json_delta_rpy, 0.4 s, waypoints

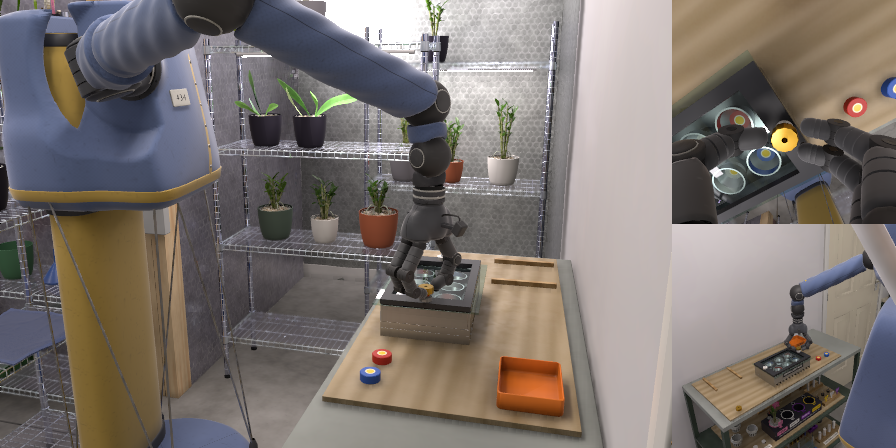R 786 -355 108, -1 -1 -100, -64 -77 1, 33, tips 0 -29 159, 15 26 160, -15 27 160. Base. Camera 870 -1510 551, -21 94 -26, 98 22 -1

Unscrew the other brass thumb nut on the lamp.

{"arm": {"position": {"x": 0.5, "y": -0.7, "z": 0.0}, "rotation": {"roll": 0.1, "pitch": 0.0, "yaw": -44.9}, "grip": 0.21, "thumb": {"thumb_x": 0.0, "thumb_y": 0.1, "thumb_z": 0.0}, "index": {"index_x": 0.0, "index_y": -0.1, "index_z": -0.1}, "middle": {"middle_x": 0.0, "middle_y": 0.2, "middle_z": 0.1}}, "base": {"forward": 0.0, "left": 0.2, "turn_left": 0.0}}
